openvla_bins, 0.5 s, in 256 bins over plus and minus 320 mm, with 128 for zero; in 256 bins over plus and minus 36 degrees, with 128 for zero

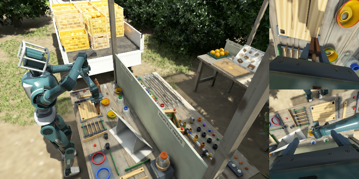R -410 -95 1472, 0 79 61, -41 -56 72, 110. L -369 163 1709, 0 79 61, 91 -25 33, 30. Base. Camera 1297, 0 -79 -61

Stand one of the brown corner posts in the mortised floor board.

128 128 128 128 128 128 255 128 131 129 127 127 129 0 128 128 128
